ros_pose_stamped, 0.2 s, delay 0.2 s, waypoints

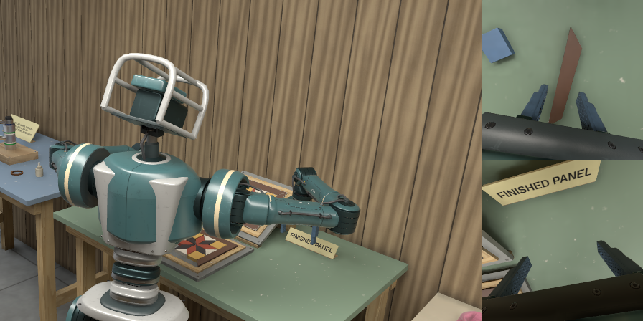R 458 -337 97, 0 0 -100, -35 -94 0, 110. L 524 288 50, 0 0 -100, 35 94 -1, 48. Base. Camera -1246 -629 923, 91 27 -32, 31 -95 8
right_pose: {position: {x: 0.4581, y: -0.3375, z: 0.0971}, orientation: {x: -0.984, y: 0.177, z: 0.001, w: 0.001}}
right_gripper: {position: 0.1097}
left_pose: {position: {x: 0.5244, y: 0.2881, z: 0.0503}, orientation: {x: -0.177, y: -0.984, z: 0.003, w: 0.002}}
left_gripper: {position: 0.0484}
base: {forward: 0.0000, left: 0.0000, turn_left: 0.000}

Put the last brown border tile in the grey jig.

right_pose: {position: {x: 0.4581, y: -0.3375, z: 0.0970}, orientation: {x: -0.984, y: 0.177, z: 0.002, w: 0.000}}
left_pose: {position: {x: 0.5253, y: 0.2893, z: 0.0463}, orientation: {x: -0.181, y: -0.984, z: 0.000, w: 0.000}}
